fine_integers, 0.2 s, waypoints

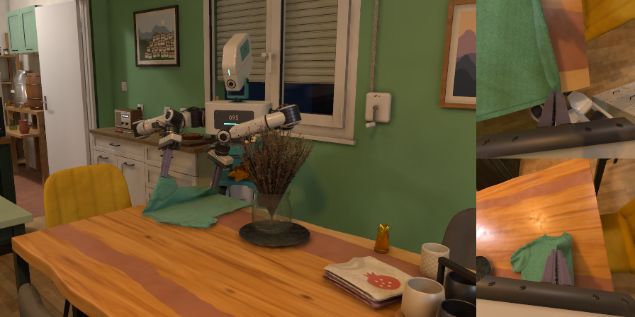R 591 -179 920, 49 0 -87, -59 -74 -33, 3. L 328 -42 817, -16 -24 -96, -50 -82 29, 4. Base. Camera 2194 561 1342, -95 -25 -20, -25 97 0
59085,-17931,91997,-26749,10438,-6978,298,32765,-4237,81741,27504,-7726,-1241,387,0,0,0

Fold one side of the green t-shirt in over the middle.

59273,-17518,91920,-26874,10391,-7080,0,32818,-4106,81721,27448,-7690,-1309,602,3,-2,-4
